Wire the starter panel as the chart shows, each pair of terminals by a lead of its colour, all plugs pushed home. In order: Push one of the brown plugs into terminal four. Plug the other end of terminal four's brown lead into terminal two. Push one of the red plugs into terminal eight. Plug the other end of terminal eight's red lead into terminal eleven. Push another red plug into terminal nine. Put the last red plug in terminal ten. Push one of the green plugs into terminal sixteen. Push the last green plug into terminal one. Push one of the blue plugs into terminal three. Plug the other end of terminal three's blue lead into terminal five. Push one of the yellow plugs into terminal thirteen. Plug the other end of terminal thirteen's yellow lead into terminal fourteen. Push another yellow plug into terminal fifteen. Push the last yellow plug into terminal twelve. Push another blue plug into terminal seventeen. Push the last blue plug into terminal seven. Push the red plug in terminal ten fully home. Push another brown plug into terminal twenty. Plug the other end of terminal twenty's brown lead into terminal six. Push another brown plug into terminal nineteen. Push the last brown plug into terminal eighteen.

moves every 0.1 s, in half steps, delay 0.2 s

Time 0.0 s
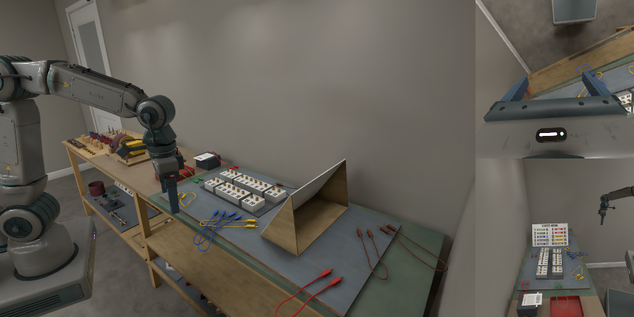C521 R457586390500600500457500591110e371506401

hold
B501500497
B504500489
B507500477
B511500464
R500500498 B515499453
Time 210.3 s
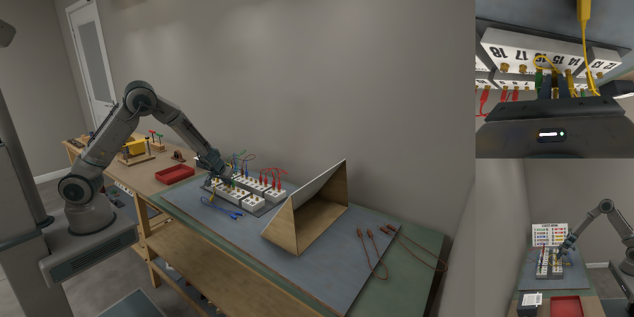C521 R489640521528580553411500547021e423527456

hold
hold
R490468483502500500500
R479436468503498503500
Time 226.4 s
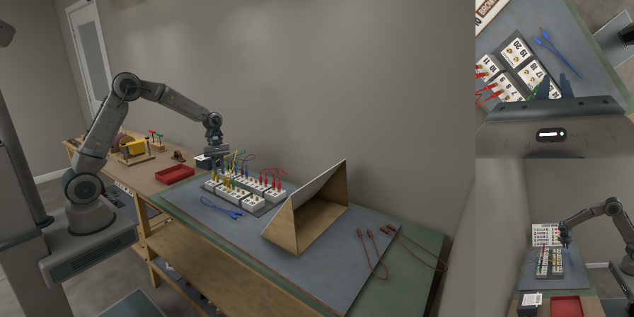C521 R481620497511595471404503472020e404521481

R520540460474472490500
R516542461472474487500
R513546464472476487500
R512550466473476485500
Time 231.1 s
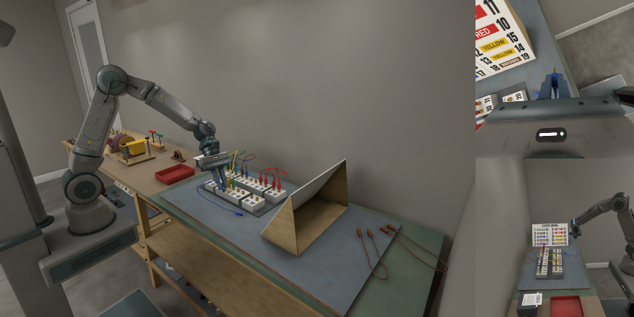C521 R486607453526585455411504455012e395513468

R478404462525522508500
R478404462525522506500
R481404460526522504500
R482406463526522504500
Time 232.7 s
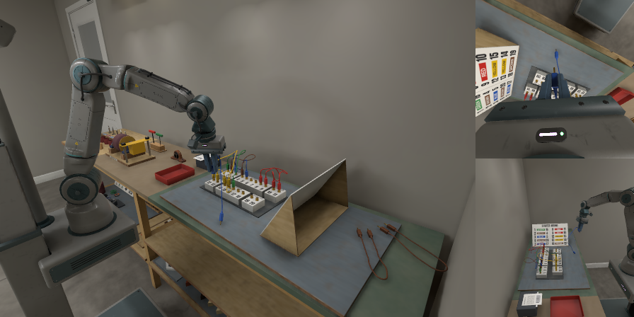C521 R480595458511597522405504532012e391509454

R533498611523526491500
R534502609521526491500
R534518607521526489500
R536536599521524489500
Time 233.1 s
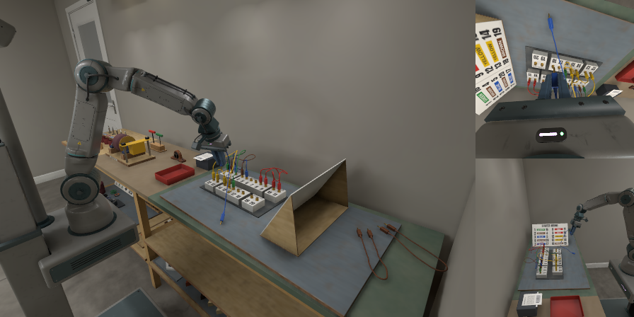C521 R487595481521592534413502550012e392510457

R535558586517522490500e528518536
R533572576515520489500
R533582568513520489500
R532586557511518488500
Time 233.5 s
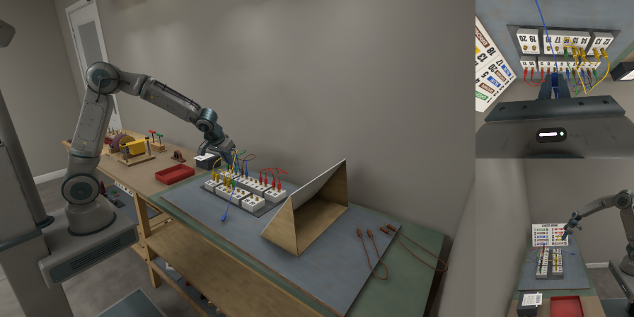C521 R494607500534585541423500564012e398513464

R521588540508512492500
R511586523503506495500
R504568507
R502548500500502500500
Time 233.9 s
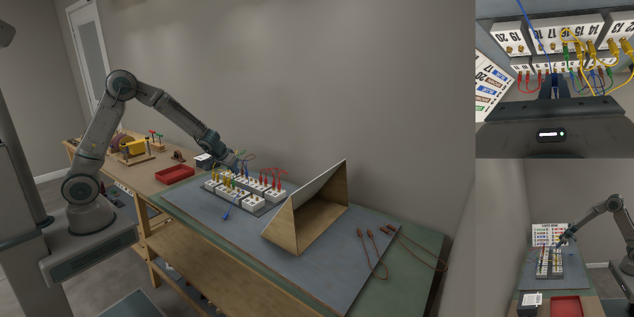C521 R499625510543580542430500571012e409520467

R500530500
R500520500
R500514500
R500508500
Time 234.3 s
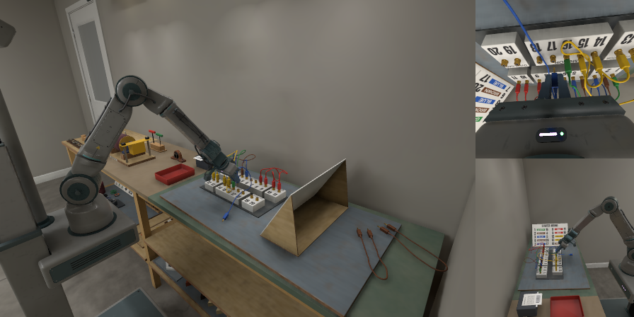C521 R499633510543580542431500572012e415523465

R500506500
hold
hold
hold
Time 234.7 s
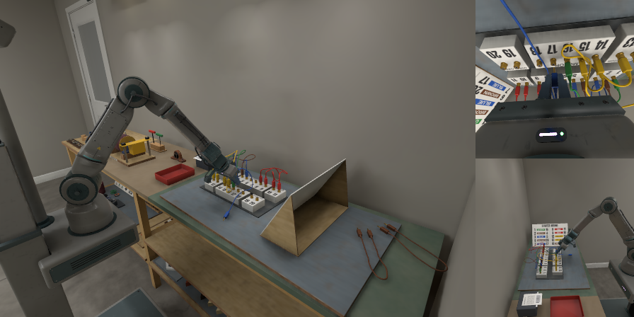C521 R499634510543580542430500572012e416523465

hold
R500506500
R502510499
R502512499
R500510500
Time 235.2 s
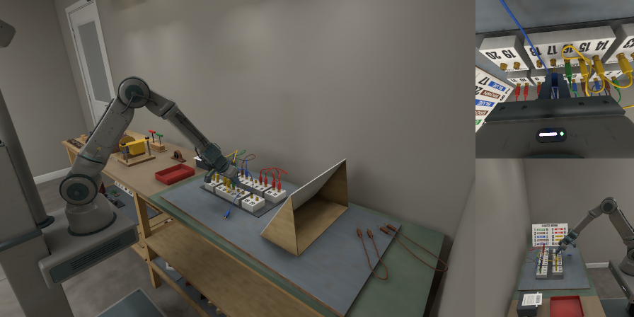C521 R499635510543580542430500572012e417524465

R500510500
R500510500
R498508500
hold
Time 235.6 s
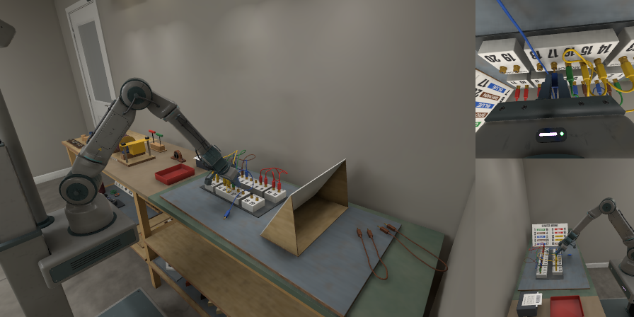C521 R499637510543580542431500572012e418525464

hold
R498514500
R498524500
R498528500
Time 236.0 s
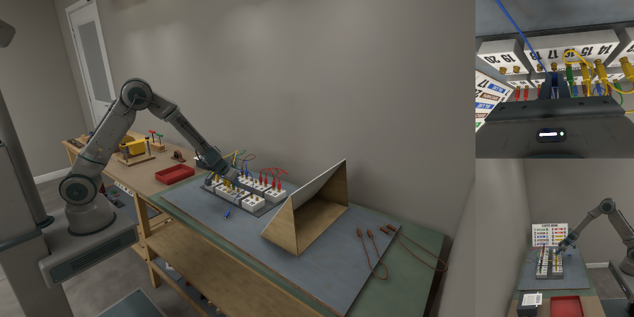C521 R499638510544579542430500572012e419525463

R498528500
R500526500
R500526500
hold
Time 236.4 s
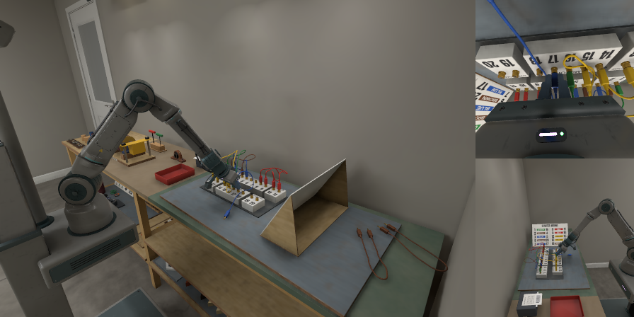C521 R499640510544579543431500572012e421527462

R500524500
R498512500
R498500500
R498498500
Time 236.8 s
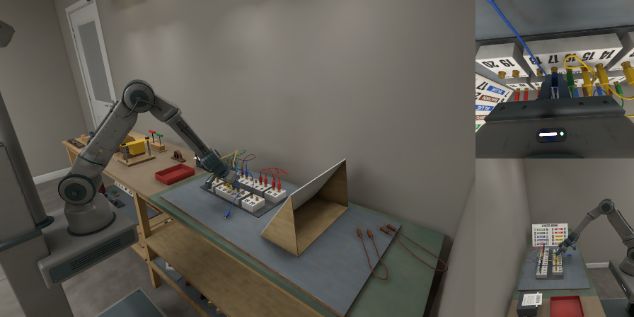C521 R499640510544579543430500572012e421526462

R498496500
hold
hold
R498496500500498500510
